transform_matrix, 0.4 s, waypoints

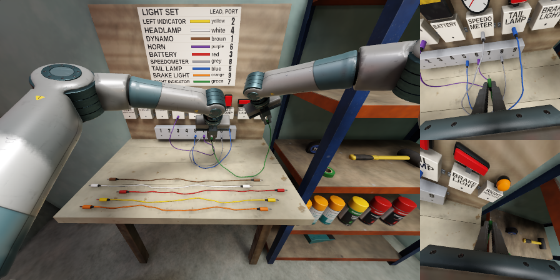R 765 -279 185, 53 -48 -70, -12 -86 50, 10. L 726 -13 111, 57 1 -82, 1 -100 0, 11. Base. Camera 145 -2 449, 86 -1 -51, -1 -100 0
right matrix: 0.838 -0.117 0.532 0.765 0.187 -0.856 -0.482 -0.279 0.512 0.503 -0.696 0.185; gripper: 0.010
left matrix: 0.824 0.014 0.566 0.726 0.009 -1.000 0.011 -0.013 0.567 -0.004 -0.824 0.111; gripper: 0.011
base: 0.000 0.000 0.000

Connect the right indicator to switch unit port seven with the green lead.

right matrix: 0.824 -0.011 0.566 0.815 0.292 -0.849 -0.441 -0.277 0.486 0.529 -0.696 0.174; gripper: 0.000
left matrix: 0.820 -0.009 0.572 0.803 -0.007 -1.000 -0.007 -0.022 0.572 0.002 -0.820 0.062; gripper: 0.000
